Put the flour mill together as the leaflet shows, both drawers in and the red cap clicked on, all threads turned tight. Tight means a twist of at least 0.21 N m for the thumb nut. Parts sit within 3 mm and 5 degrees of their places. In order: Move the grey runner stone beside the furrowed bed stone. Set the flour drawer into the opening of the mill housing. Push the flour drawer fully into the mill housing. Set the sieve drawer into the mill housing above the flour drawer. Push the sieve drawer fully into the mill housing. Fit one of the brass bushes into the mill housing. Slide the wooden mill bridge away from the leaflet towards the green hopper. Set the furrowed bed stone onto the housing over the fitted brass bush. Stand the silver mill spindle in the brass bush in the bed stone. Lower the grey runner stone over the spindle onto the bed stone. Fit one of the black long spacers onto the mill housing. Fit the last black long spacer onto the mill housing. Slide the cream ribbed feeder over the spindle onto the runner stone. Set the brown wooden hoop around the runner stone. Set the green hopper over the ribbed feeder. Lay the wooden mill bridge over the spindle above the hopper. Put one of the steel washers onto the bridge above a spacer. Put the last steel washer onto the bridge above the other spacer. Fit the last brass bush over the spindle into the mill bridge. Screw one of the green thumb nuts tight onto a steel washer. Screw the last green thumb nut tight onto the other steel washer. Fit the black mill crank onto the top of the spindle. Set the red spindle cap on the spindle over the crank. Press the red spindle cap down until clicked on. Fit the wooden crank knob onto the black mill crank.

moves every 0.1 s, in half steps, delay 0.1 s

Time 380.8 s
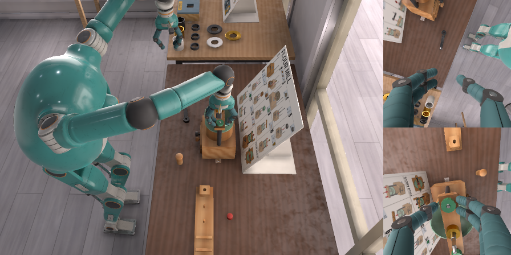C552 R516747450500600500400500504033t500474645i512525647m488524646e455681406 L467718532500600501403500474036t500526645i512474647m488474646e430683593

R499500503500386500500
R498500501500388500500e501508493
R500500500502390499500
R498500501502388499500
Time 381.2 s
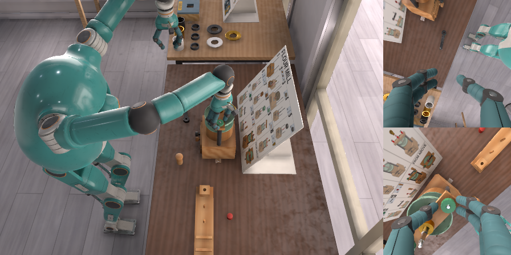C552 R516747450500600500431500428033t500474645i512525647m488524646e456684405 L467718532500600501403500474036t500526645i512474647m488474646e430683592

R498500501499386498500
R498500501499386498500
R498500501500388500500e503508496
R499500498500386500500
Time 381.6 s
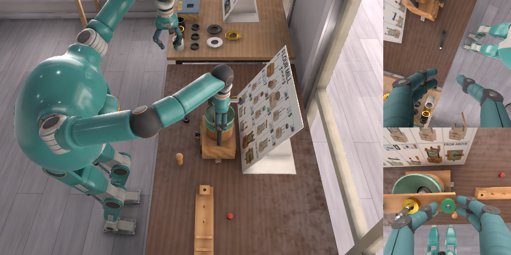C552 R516747451501600500508500400033t500474645i512525647m488524646e457687403 L467718532500600501403500474036t500526645i512474647m488474646e430683592

R499500498500388500500
R499500498500388500500
R499500498500388500500e501504497
R499500498500386500500
